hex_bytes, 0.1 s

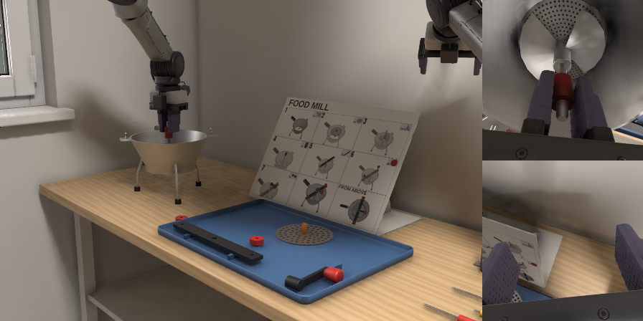R 441 70 1188, 28 70 66, 92 0 -38, 94. L -199 259 1519, 0 100 -1, 85 0 -53, 20. Base. Camera 447, 0 23 97, 100 0 0

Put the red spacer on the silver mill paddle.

8008008008008008000008007FF862800800800FFE800800800
